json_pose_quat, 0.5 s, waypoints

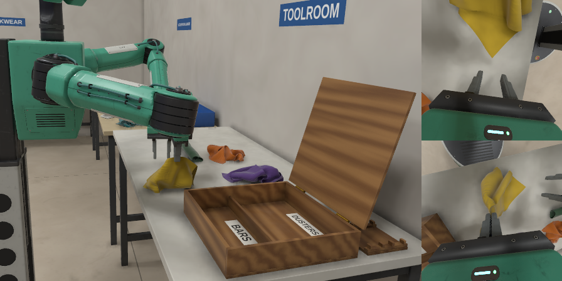R 446 -124 981, 2 26 -97, 2 97 26, 2. L 428 90 926, 0 0 -100, -99 17 0, 42. Base. Camera 175 -1433 1378, 28 93 -24, 96 -28 4
{"right": {"position": [0.446, -0.124, 0.981], "rotation": [0.007, 0.010, 0.991, 0.130], "gripper": 0.002}, "left": {"position": [0.428, 0.090, 0.926], "rotation": [0.001, -0.644, 0.765, -0.002], "gripper": 0.042}, "base": [0.000, 0.000, 0.000]}

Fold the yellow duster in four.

{"right": {"gripper": 0.000}, "left": {"position": [0.422, 0.067, 0.910], "rotation": [0.001, -0.623, 0.782, 0.000]}}
